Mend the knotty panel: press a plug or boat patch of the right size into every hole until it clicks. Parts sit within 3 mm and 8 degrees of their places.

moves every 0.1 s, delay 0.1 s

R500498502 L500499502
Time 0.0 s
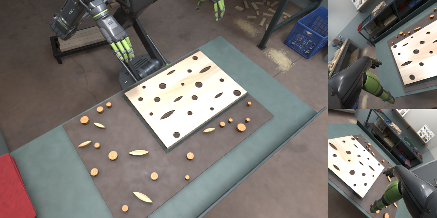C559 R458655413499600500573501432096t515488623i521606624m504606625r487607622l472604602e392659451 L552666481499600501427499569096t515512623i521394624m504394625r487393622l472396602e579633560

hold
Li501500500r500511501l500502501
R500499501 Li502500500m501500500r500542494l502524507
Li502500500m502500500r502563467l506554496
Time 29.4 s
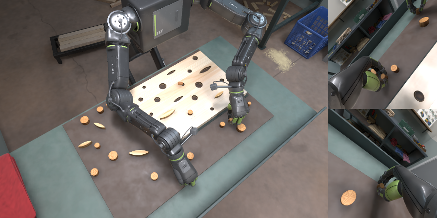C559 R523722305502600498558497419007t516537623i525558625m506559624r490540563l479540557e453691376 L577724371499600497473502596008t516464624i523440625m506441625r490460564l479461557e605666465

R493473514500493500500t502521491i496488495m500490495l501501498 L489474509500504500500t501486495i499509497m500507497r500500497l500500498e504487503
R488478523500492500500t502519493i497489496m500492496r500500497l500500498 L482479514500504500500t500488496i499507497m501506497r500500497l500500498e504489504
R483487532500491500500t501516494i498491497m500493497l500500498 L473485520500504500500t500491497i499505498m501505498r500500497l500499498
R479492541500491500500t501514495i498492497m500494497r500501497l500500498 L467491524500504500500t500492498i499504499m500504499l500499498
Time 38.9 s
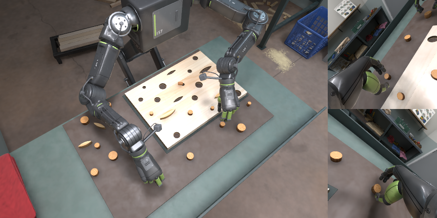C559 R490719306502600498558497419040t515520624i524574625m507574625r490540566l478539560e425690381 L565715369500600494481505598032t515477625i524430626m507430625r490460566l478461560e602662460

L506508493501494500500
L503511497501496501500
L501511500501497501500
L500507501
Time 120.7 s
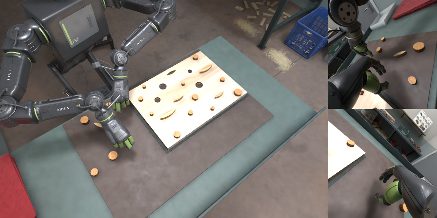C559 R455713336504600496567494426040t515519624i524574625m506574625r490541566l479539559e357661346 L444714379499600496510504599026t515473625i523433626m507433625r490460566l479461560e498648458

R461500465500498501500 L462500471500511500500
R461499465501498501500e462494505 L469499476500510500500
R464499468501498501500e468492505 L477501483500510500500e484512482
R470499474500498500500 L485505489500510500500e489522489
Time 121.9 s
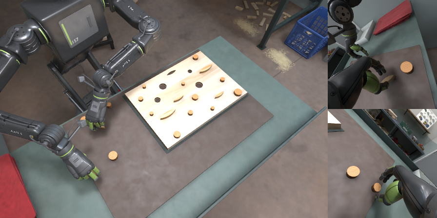C559 R427719311502600498573497432040t515519624i524574625m506574625r490541566l479539559e335660350 L425720364498600497539503592026t515473625i523433626m507433625r490460566l479461560e486659445

hold
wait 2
R502499502 L501500502
hold
R501498502
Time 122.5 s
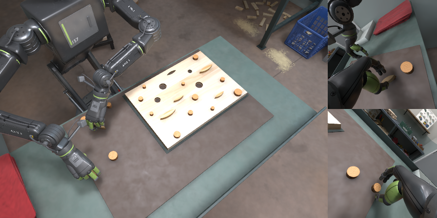C559 R428719311503600498573497432040t515519624i524574625m506574625r490541566l479539559e336660349 L425720364498600497539503592026t515473625i523433626m507433625r490460566l479461560e486659445

L500499502
hold
hold
R499503501 L500502501
R499509501 L500508501e498512500
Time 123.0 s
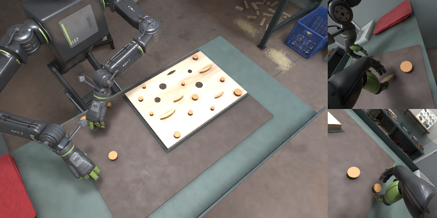C559 R428719311503600498573497432040t515519624i524574625m506574625r490541566l479539559e336660349 L425720365498600497539504592026t515473625i523433626m507433625r490460566l479461560e486660445

R499511502 L500511502e498518501
R500510502t500502500i500498500m500498500 L500510502t500497500i500502500m500503500e498517501
R500508501t501506500i500497500 L500508501500500500500t500494499i500503499m500502499e497514500
R500505501t500501500i500499500m500500501 L500504501t500498500i500502500m500502500e497512500
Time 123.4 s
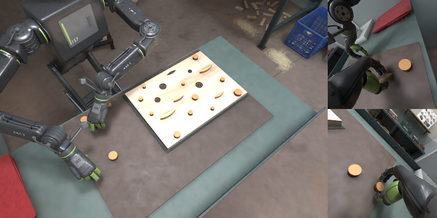C559 R428725311502600498573497432036t515522624i524572625m506572625r490541566l479539559e337661349 L425726365498600497539503592021t515471624i523435625m507435625r490460566l479461560e486667446

R500502501t500504500i500495500m500496500 L500502501t500496500i500505500m500505500e498510501
R500501502t500504500i500495500m500495500 Lt500497500e498510501
R500499502i500495500m500495500 Li500503500m500503500
R500497502m500499500 Lt501486496i499507498m499506498r500500499l500500499e498507500
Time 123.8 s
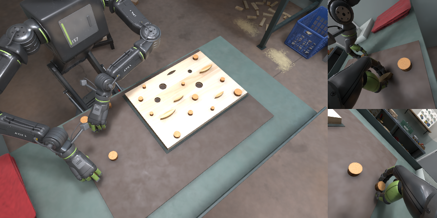C559 R428726311502600498573497432027t515526624i524568625m506568625r490541566l479539559e337662349 L425726365498600498539503592014t515468624i523439625m507439625r490460566l479461560e485670447

R500493501t501516496i499492498m500493498r500500498l500500499 L500495502t503475490i498512495m499511494r500500497l501500497
R500489501t502528490i498486496m499487495r500500497l501500497 L500490502t503472487i498514494m499514493
R500482502500499500500t503527489i498486495m499487494r500500497 L501482502500498500500t503476489i498513495m500512494r500500497l501499497
R501476504500497500500t502523492i498486496m500487495r500500497l501501497 L502475504500494500500t502476490r500500497
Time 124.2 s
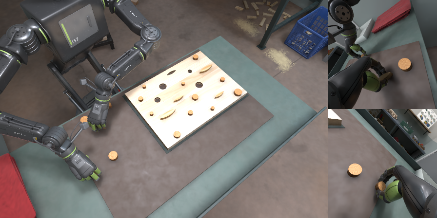C559 R428723311503600498573497432022t515529624i523566625m506567625r490541563l479539557e336660349 L425724365498600497538503592008t515464623i523440625m506440624r490460563l479461557e486670447

R507473510499496500500t502519494i499488496m500489496r500500497 L508474510500492500500t502478491m499511495r500500497l500500498
R513476519500495500500t501517495i499490497m500491497r500500497l500500498 L516477517500490500500t502479492i498512496r500500497l500500498
R521484530500494500500t501514496i499492498m500493498r500500497l500500498 L526484526500489500500t502480492i499511496m499510496l500500498
R527491538500494500500t501510498i499495499m500495499l500500498 L535491534500489500500t502482493i499510496m500509496r500499497l500499498
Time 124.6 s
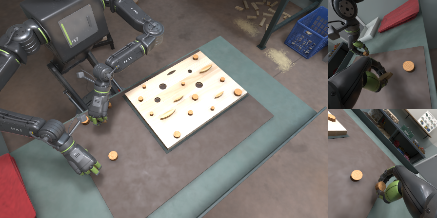C559 R433712319503600498578497438022t515528624i524565625m506566625r490541559l479540554e338659349 L432713371498600497523503597009t515464623i523440625m506440624r490460559l479460554e493665453

R530495542500494501500t501507498i499496499m500496499r500501497l500501498e521500495 L540495537500489500500t501483494i499510497l500499498
R530497543500494501500t501506499i499496499m500497499l500501498e524500495 L539497538501489500500t501484494i498509497m499508496
R530498543500495500500t500505499i499497499e526500495 L538499538501489500500r500499499l500499499
R529499543500495500500t500507499i500496499r499501500l500501500 L539500538501489500500t501485495i498508497m500507497l500499499e521498543
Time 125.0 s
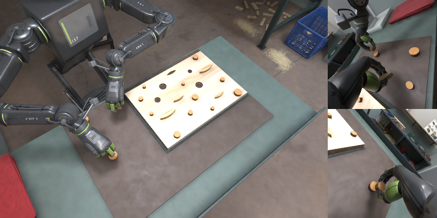C559 R445711335502600498583497444024t515527624i524566625m506566625r490541557l478541552e349659346 L448712385499600497509503600009t515465623i523441625m506440624r490459557l478459552e505665471

R529498542500494500500t501509498l500501500 L539498537500490500500t502484495i499509497m500508497r499499499
R530498542500494499500r500501499 L540498537500490499500
R530500543500494500500t501508498r500501499 L540501538501489500500
R530498543500494500500t501507498 L539500538501489500500t501485494i499508497m500507497r500499499
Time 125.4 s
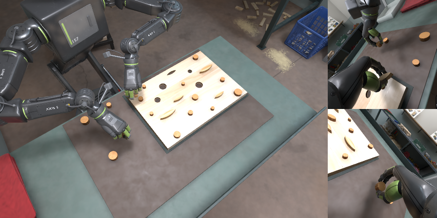C559 R460711355503600498588497452023t515528624i524566625m506567625r490542556l478542551e364660346 L468712403499600497490503599009t515465624i524441625m506440625r490458556l478458551e512664492

R529499542500495500500 L538499537500489500500t501486495i499507497e505494550
R529500542500495500500i499496499 L539499537500489500500t501487496i499507498m500506498
R529500542500494500500t501509498i499495499m500496499 L539500537501489499500t501486495m499506497r500499500
R529499542500494500500t501512497i499494498m500495498e540501512 L538500537501489500500t501485495i498507498m499507497
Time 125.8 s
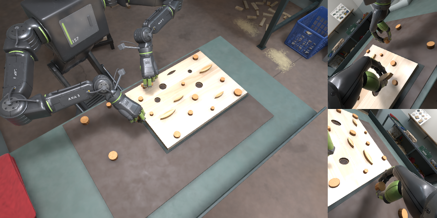C559 R472711371502600498591497459023t515527624i524565625m506566625r490543556l478542551e381662349 L484712417500600497475503597010t515465624i524441625m507440625r490457556l478458551e513662514

R529499542500494499500m500494498e541498515 L539500537500489500500t501486495
R529500541500495499500 L539500537500489500500m500506497
R525500536500495499500t501513497i499494499 L533500532501489500500t501487496
R520500530500494500500t501514497l500500499 L527500526501489499500
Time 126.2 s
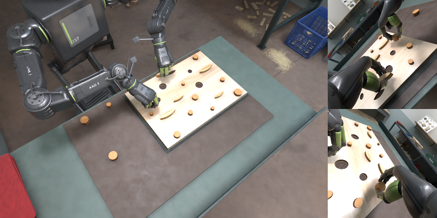C559 R486712389503600499594497467023t515528624i524565625m506566625r490543556l478542551e398662356 L502713433500600497459503591010t515465624i523441625m506440625r490457556l478458551e508660534

R514502521500494500500 L519502518500489499500
R509506513500494499500t501511497 L512506512500489500500
R504509507500495499500t501508498i499495499m500496499 L506509506500491500500
R501509503t501505499i499497499m500497499 L502509502500494499500
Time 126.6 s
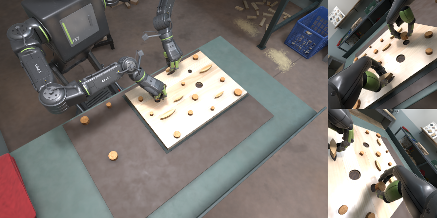C559 R492714398503600499597497476023t515528624i524565625m506566625r490543556l478542551e403664359 L510716441501600497443503582010t515465624i523441625m507440625r490457556l478458551e506661539

R499507501500499500500t500504499m500498499r500500501l501499501 L500506501
Rt500503499i499498499r500499502l501499502
Rm500499500r500499503l501499503
Rt501507499i500497500m500498500 L498499500
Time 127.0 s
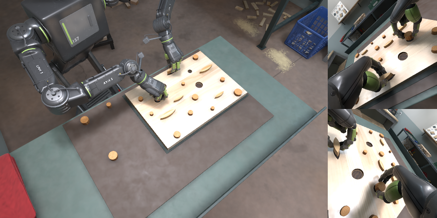C559 R492717398503600499597497477024t515526624i523566625m506566625r490542558l478541552e404666360 L511717441501600497442503581010t515465624i523441625m507440625r490457556l478458551e506661538

Rt501511498i500495499m500496499
Rt501514496i499493498m500494497r500501499l500501499
Rt501511497i499494498m500495498r500501498l500501498
Rt500507498i499496499m500496499r500501497
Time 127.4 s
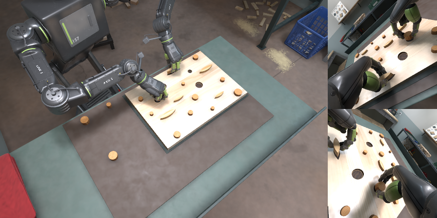C559 R492716398503600499597497477023t516528624i524565625m506566625r490542559l478541553e404666360 L510718441502600497442503581010t515465624i523441625m507440625r490457556l478458551e506661538

Rm500497499 L499499500500499500500
hold
R498499499t501508498m500496499 L499499500500500500500
R497499498t501509498i499495499
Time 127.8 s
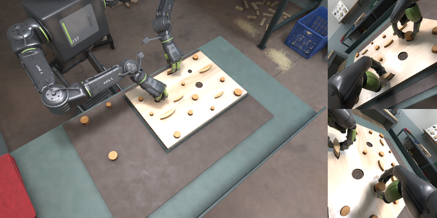C559 R492716398503600499597497477023t515527624i524566625m506566625r490543556l478541552e403666360 L510718441501600497441503581010t515465624i523441625m507440625r490457556l478458551e506661538

Rt501510498l500500499
hold
Rt501509498
Rt500507499i499496499
Rt500505499m500497499l501500501
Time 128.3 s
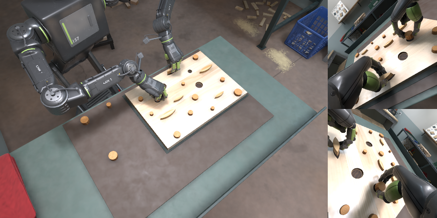C559 R492717398503600499597497477023t516528624i524566625m506567625r490543556l478541551e403666359 L511718441501600497441503581010t515465624i523441625m507440625r490457556l478458551e506661538

R499501501t500505499i500497499m500498499r500499502l501500502
R499503501t500504499l501499502
R499504500t500503499i500498499m500499499r500499503l500499503
R499504498i499498500r500499503
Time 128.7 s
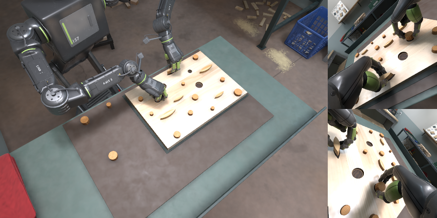C559 R492718398503600499597497477024t515527624i524566625m506567625r490542559l479541553e403667360 L511718441501600497441503581010t515465624i523441625m507440625r490457556l478458551e506661538

R499504499t501507499i499497500m500498500
R499504500t501506499m500498500r499500500
R498503500t500501500i500499500m500499500r500500499l500500499
R498501500t500498500i500501499m500501499e501497500 L498499500
